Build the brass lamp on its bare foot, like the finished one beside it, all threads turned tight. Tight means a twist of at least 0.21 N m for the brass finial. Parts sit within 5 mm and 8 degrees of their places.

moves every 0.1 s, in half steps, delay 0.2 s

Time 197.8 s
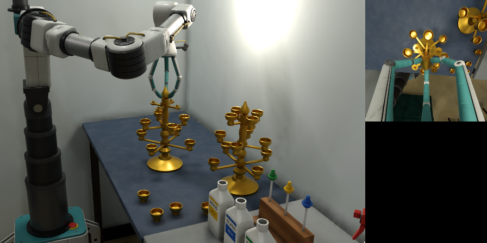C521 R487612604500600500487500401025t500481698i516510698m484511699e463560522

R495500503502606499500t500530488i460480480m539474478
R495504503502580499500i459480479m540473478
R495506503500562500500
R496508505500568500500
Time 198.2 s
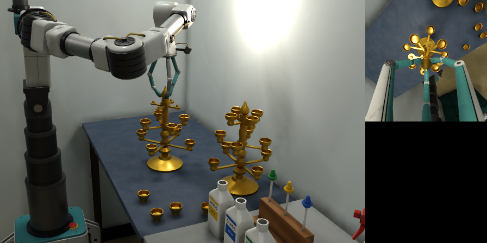C521 R487612604500600500427500432025t500482698i516510698m484511699e463560522

R496508505500588500500
R496508505500608500500e495500492
R498508504500622500500e495498492
R498508504500624500500
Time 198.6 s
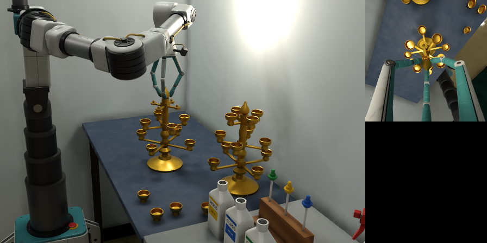C521 R487612604500600500406500466025t500482698i516510698m484511698e463561522

R498508504500622500500t500531487i458481479m540473477
R498508504500614500500
R498506504500606500500i457482479
R498506504500594500500m539472477
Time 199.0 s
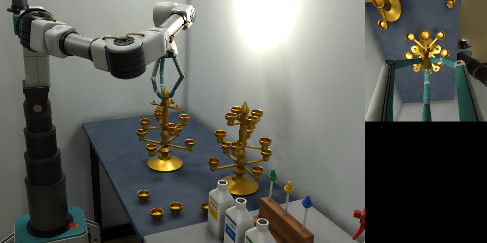C521 R487613604500600500405500531025t500481698i517509698m485511698e463560522

R497506502500582500500t500532488i456483479
R497506502500570500500i456484479m538471478
R497506502500560500500
R495506503500546500500
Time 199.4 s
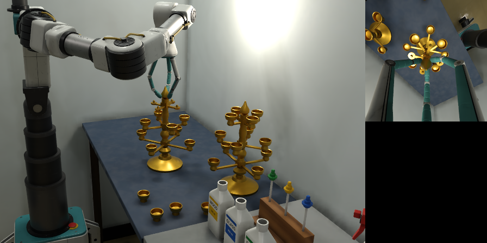C521 R487613604500600500432500573025t500481698i517508698m486512698e463561523

R495506503500530500500i455486479m537470478
hold
hold
Ri454486478m536469478
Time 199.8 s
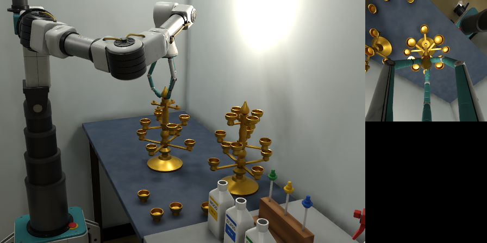C521 R487613604500600500451500587025t500481698i517508698m486512698e463561523

hold
hold
R497506502500518500500
R497506502500532500500i453487478m536468478
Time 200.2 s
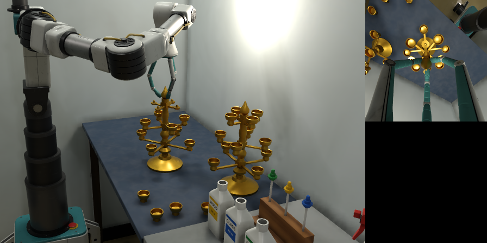C521 R487613604500600500452500588025t500481698i517509698m486512698e463561523

R497506502500532500500
hold
Ri453487478m535467478
hold
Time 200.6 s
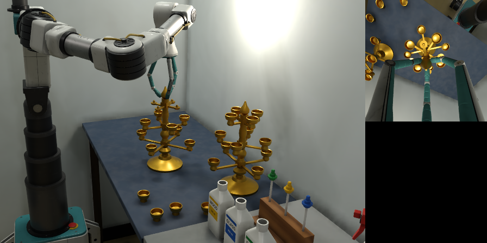C521 R487613604500600500464500593025t500481698i517509698m486512698e463561522

hold
Rt501532487i452488477m535466477
R497506502500504500500
R497506502500518500500
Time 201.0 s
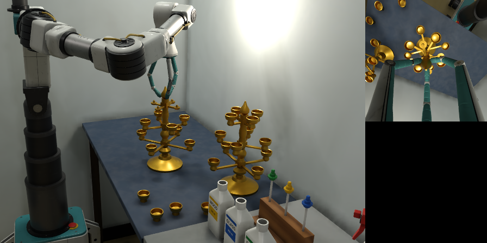C521 R487613604500600500466500594025t500481698i517509698m486512698e463561522

R497506502500532500500
R497506502499532498500
hold
Rt501532488m534466478
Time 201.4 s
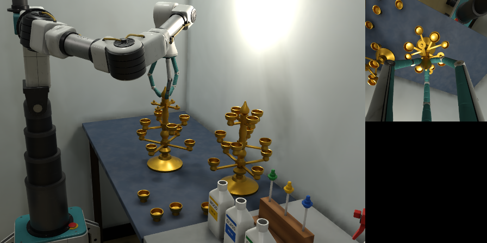C521 R487613604500600500475500597025t500481698i517509698m486511698e463561522

hold
Rt501532487i452489477m534465477
R498506504500502500500
R498506504500504500500
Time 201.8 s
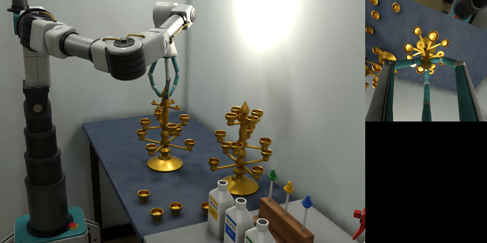C521 R487613604500600500481500598025t500481698i517509698m486511698e463561522

R497506502500512500500
R497506502500520500500e493496490
R497506502500520500500
hold
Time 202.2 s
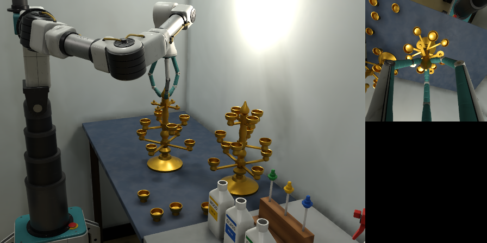C521 R487613604500600500484500599025t500481698i516509698m486511698e463561523

Rt501532487i451490477m534464477
hold
hold
R497500502500494500500
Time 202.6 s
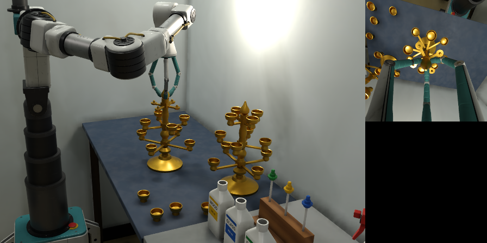C521 R487613604500600500490500600025t500481698i516510698m485511698e463560522

R497494502500488500500t501525491i466486485m529478485
R497494502500488500500t500509497i487497496m509490496
R497494502t500499500i501500500m499500500
Rt500499500m499500500
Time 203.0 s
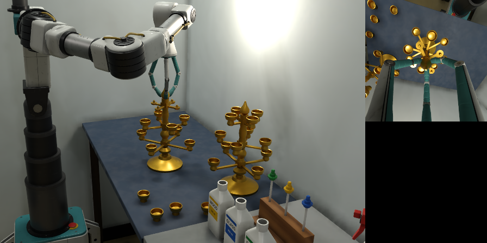C521 R487613604500600500486500599025t500480698i516510698m485511698e463560522

Rt500499500i501501500m499501500
Rt500499500i501501500m499501500
Rt500495500i505503500m494503500
Rt500493501i506503501m493502501
Rt500495501
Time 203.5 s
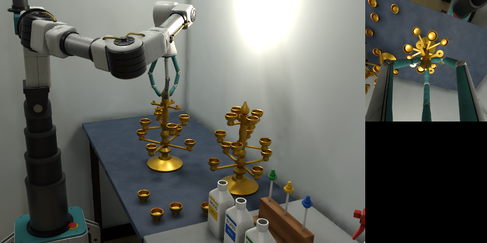C521 R487612605500600500484500599031t500477698i518511699m483513698e463560522

Ri503501501m497500501
hold
hold
R497472502m499500500
R498444501t500497500i503502500m497502500
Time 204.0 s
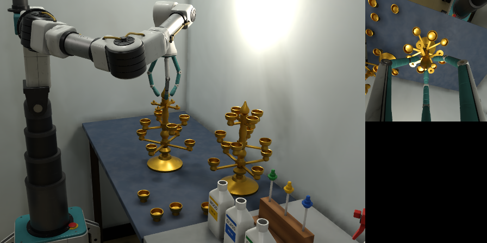C521 R487612605500600500484500599045t500471699i525514700m475514700e463560522

R501420494500502500500t500495500i504503500m495503500e499462496
R506414480500504500500e490444485
R522430443500508500500m498501500e468440459
R540454407500512500500
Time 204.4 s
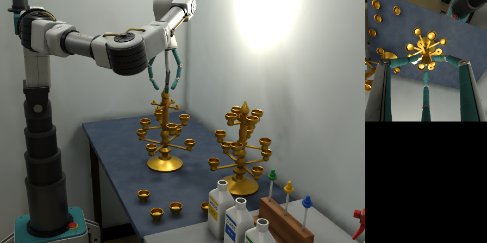C521 R487604604500600500485500599053t500467699i528517700m472517700e463558523

R553492380500516500500
R557526367500518500500
R557554367500518500500
R556572370499518498500
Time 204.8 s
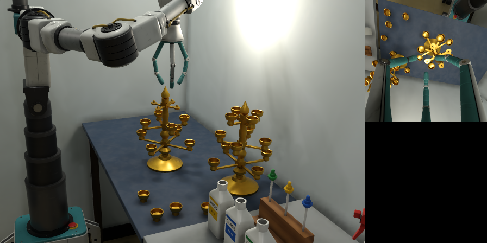C521 R493598590500600500491500600055t500466699i529517700m471517700e457551515

R553584377499518498500
R551592381499518498500
R550600386499518498500
R547606388499518498500
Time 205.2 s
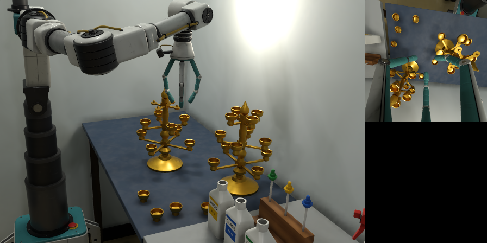C521 R502610570499600501501499600055t500466699i529517700m471517700e447554505

R546610391499518498500
R544612395499518498500
R543616398499518498500
R541620402499518498500
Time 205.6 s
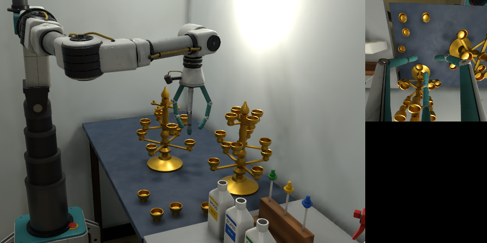C521 R510627552499600501511499599055t500466699i529517700m471517700e439556499

R541622406499518498500
R539626410499518498500
R535628415499518498500
R531626420499518498500
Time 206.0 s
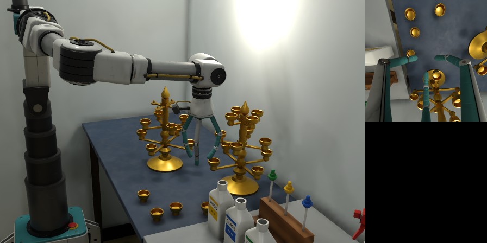C521 R517646536499600501521499598055t500466699i529517700m471517700e438559498

R526608433499516498500
R520584451498512497500
R511552469
R503526486
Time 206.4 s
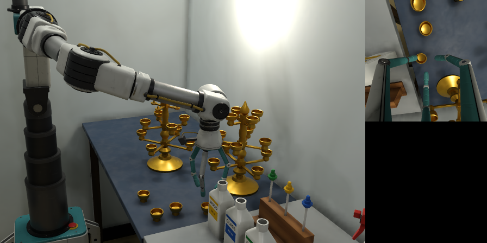C521 R523665524499600501530500596055t500466699i529517700m471517700e440564500

R499508496499502498500
hold
hold
hold
